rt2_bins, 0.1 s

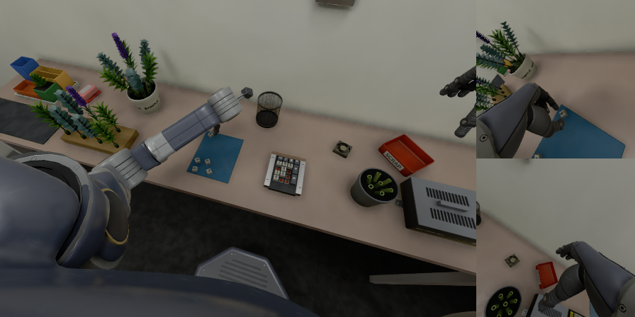R 517 -314 1164, 0 0 -100, 100 0 0, 96, tips 15 -12 123, 21 106 124, 4 106 125, -13 107 122, -28 104 102. L 510 247 905, 0 0 -100, -52 -85 0, 10, tips 15 -29 125, 15 -65 126, 6 -44 74, -10 -40 66, -21 -39 59. Base. Head 17 59. Camera 99 19 1468, 49 15 -86, 30 -95 0

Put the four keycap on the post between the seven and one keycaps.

0 128 128 128 128 128 128 0 128 128 128 128 128 128 128 128 128 128 128 128 128 128 128 128 130 126 129 128 132 228 128 128 128 128 128 128 128 128 128 128 128 128 128 128 128 128 128 128 128 128
